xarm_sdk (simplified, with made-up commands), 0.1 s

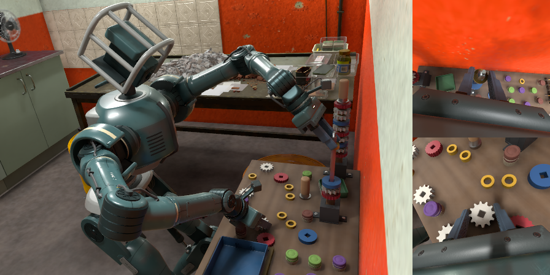R 446 -72 16, 32 58 -75, 87 -49 -1, 51. L 637 8 262, 67 -10 -74, -14 -99 0, 28. Base. Camera 675 -863 741, -38 80 -46, 92 37 -12
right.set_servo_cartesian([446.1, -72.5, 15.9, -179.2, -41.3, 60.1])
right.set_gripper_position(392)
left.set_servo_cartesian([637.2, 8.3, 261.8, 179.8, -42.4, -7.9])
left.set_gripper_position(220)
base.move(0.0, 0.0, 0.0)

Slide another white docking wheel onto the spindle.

right.set_servo_cartesian([446.2, -72.5, 14.9, -179.0, -41.3, 59.9])
right.set_gripper_position(346)
left.set_servo_cartesian([638.3, 8.3, 218.8, 179.8, -42.4, -8.0])
left.set_gripper_position(174)
base.move(-0.1, -0.1, 0.0)
